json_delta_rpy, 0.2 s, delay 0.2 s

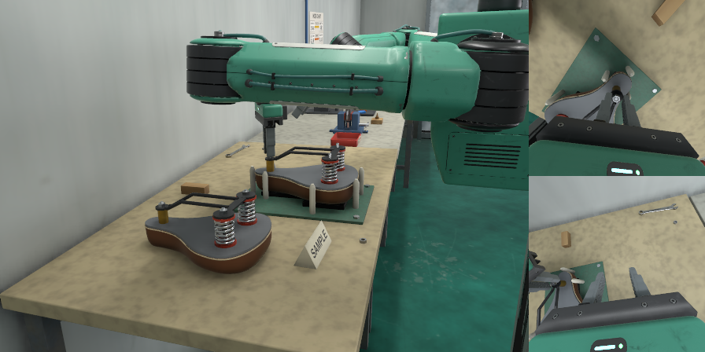R 513 -245 191, 61 1 -79, 2 -100 0, 46. L 534 -58 124, 0 0 -100, 56 -83 0, 20. Base. Camera 118 969 414, 37 -88 -31, -93 -38 -3

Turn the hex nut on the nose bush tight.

{"left": {"position": {"x": -0.3, "y": -1.0, "z": -0.7}, "rotation": {"roll": 0.0, "pitch": 0.0, "yaw": 2.6}}}
